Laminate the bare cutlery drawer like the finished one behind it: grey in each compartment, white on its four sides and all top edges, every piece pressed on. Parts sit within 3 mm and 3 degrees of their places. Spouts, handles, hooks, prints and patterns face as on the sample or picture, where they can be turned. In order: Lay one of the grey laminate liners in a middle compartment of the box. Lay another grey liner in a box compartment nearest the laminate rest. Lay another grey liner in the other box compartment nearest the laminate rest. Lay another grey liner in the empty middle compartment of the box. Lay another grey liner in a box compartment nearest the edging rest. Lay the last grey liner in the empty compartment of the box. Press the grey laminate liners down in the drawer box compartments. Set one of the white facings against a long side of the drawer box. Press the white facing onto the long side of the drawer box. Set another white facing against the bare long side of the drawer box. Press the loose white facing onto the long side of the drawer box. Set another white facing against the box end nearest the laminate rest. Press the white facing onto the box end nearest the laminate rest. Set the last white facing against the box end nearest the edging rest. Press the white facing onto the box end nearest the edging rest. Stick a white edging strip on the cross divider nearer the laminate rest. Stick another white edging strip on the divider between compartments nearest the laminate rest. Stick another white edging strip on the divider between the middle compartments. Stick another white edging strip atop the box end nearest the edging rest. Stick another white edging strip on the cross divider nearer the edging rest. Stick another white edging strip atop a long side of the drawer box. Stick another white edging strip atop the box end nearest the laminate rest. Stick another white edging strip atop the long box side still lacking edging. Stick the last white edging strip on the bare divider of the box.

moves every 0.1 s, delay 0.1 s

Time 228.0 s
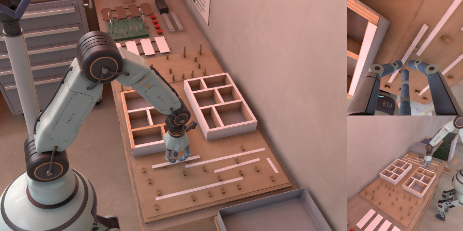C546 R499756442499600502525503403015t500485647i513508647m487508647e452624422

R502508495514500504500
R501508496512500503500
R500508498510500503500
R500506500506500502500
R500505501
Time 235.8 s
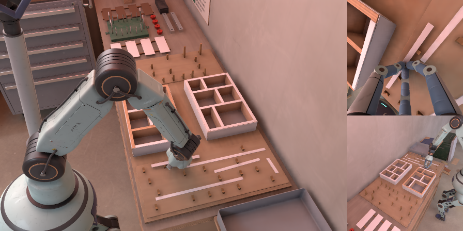C546 R499762442489590541523543412005t500491648i509506647m491506647e462630413

R500501500t500505498i497497498m503498499
R500501500500500500500t500508496i493495495m507495496
Rt500509496i493495494m508495496
hold
hold
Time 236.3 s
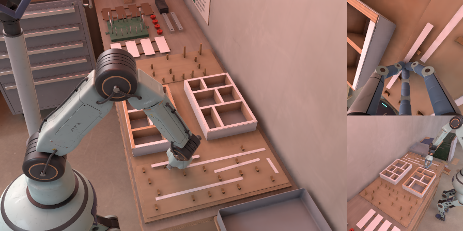C546 R499762442489590541522543412002t500491648i506505646m493506646e462630412

R500498500
R500496500
R500496500
hold
R500500500
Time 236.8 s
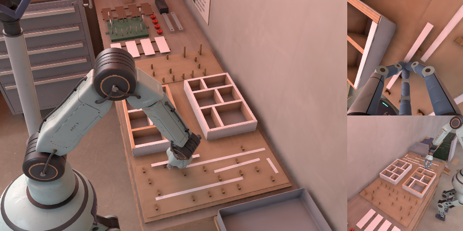C546 R499760442489590541522543412001t500491648i506505646m493506646e461629412

hold
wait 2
R500500500496500499500
R500500499491499498500
R500500500489499497500
R501501500489500497500
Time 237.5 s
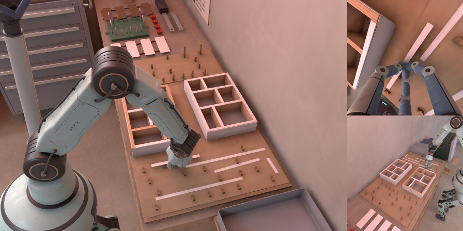C546 R499761441490594533524535409001t500491648i506505646m493506646e459628415

R501502500492500498500
R500503500496500499500
R500503499
hold
hold
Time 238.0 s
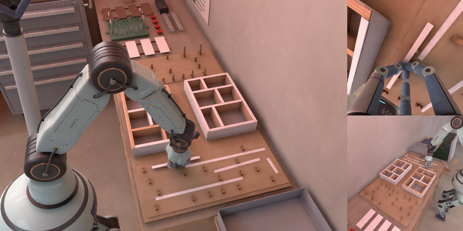C546 R499762441492597524524525406001t500491648i506506646m493506646e459628417

hold
Rt500507496i496496497m504496497
Rt500500498i502499499m498499499
Rt500492498i508503500m493503500
Rt500490499i510504501m491504501
Rt500490500i511505501m491504501
Rt500495501i507504501m495502501
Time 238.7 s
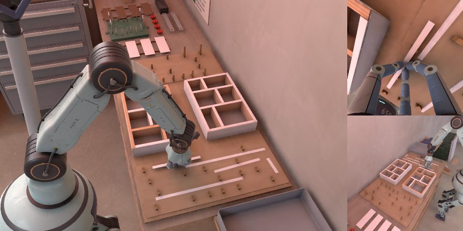C546 R499762441492597524524525406012t500486646i511507645m488507646e459628417

Ri503501500
hold
Ri499499500
R500501500
R500502500
R500503500
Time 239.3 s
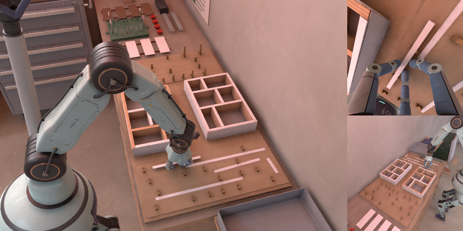C546 R499762441492597524524525406023t500480647i517509646m484509647e459628417

hold
R500501500
hold
R500501500
hold
Ri500501501
hold
R500499500m500501501
R500496499
R500493499497500500500m500501500
R500493501493500498500
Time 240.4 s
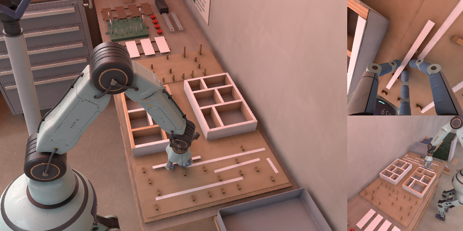C546 R500762440492597524524525406023t500480647i516510647m483510647e459628417

R500494503490499497500
R499496504487500496500
R500496505486500496500m500499500
R500497506485500496500
R500497505486500496500
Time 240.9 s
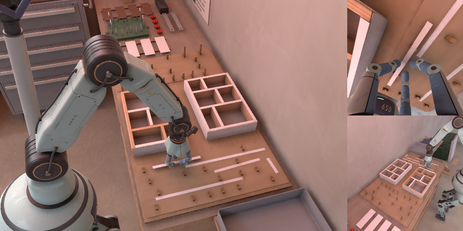C546 R500759441497600505526505404023t500480647i516510647m483510647e454625421

R500497504488500496500
R500498503491500497500
hold
hold
hold
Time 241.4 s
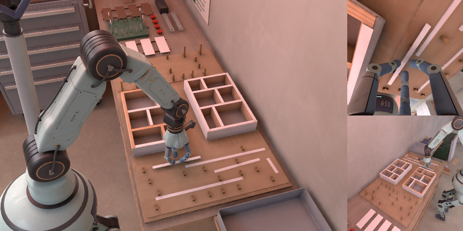C546 R500758442503599486526486404023t500480647i516510647m483509647e453626427

hold
hold
R500503498505500501500t500503499i496498498m503499499
R501506496510501502500t500506498i492495497m507496497
R502507495508501501500t500502499i497498499m502499499
R501506497504500500500t500504499i495497498m505497498
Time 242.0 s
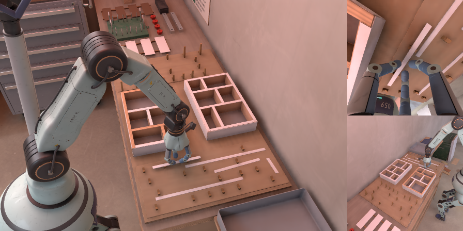C546 R500759442501600493525493404017t500483646i513508646m486508646e454626425

R500504500t500500501i501500500m500500501
Rt500503499i497498499m504498499
Rt500498501i503501502m497502502
Rt500499501m498501502
hold
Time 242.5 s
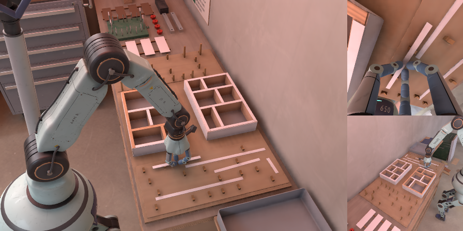C546 R500761441501600497525496403010t500486645i510506645m489506645e455626424

hold
hold
R500499500
hold
R500500500
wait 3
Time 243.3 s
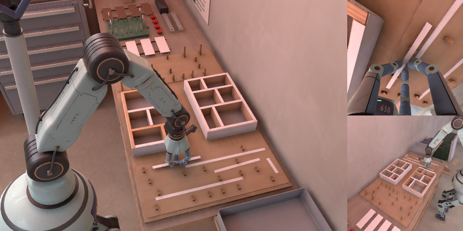C546 R500761441501600497525496403015t500484647i513507647m487508647e455626424

Rt500506500i496498500m506497500
hold
Rt500506500i495498500m506497499
Rt500506500i495497500m506496499
Rt500506500i495497500m505496499
Rt500503498i498498498m502497498
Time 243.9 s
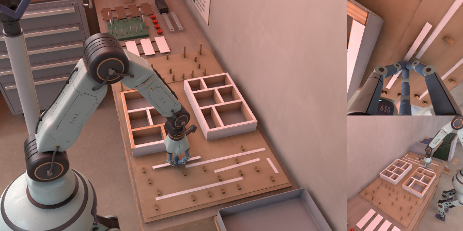C546 R500761441501600497525496403003t500490648i508506647m493506648e454626424

Rt500505496i494496495m506495495
Rt500506496i494495495m507494495
Rm506495496
hold
hold
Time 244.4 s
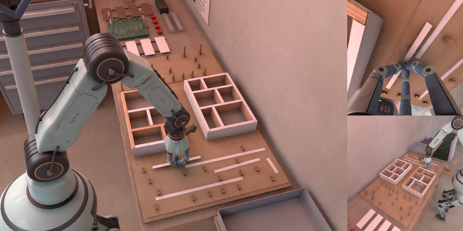C546 R500761441501600497525496403002t500490647i507505646m494505647e454626424

R500491501
R498481503
R493471511
R487467521501501501500
R481470532
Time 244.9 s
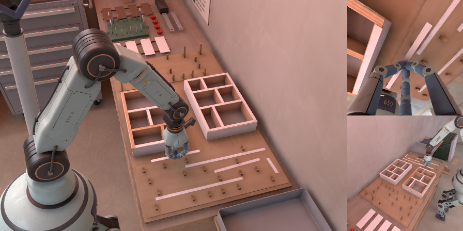C546 R497750446501600497525497403002t500490648i507505646m494505647e446621423

R477476540501501501500
R474487544
R473496545501501501500
R473503545502501502500
R475507543
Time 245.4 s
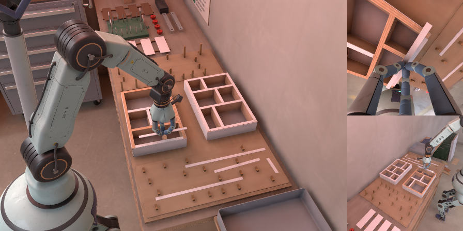C546 R486743467500600498523498403002t500490648i507505646m494505647e440618427

R481508533
R487507522
R493504511
hold
hold
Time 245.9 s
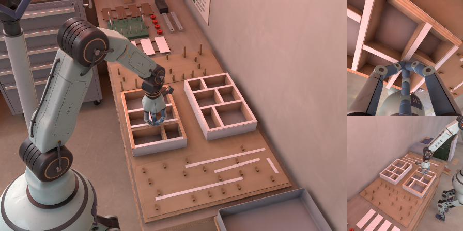C546 R478746480499600499523499403002t500490648i507505646m494505647e439621435

R500500499501500500500
R500500500
hold
hold
R500505498503500501500t500506497i496496498m505495497
R501510497506500501500i497497498m504496497
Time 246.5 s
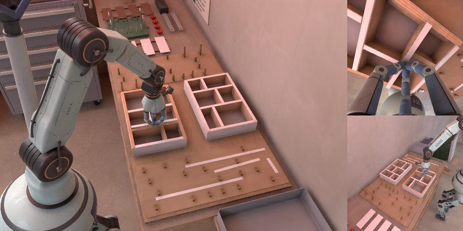C546 R478747480499600500523500403002t500490648i507505646m494505647e440621434

R501510498505500500500t500505497
R501507499503500500500
R500506500m503496498
R500505500t500505498i498497498
hold
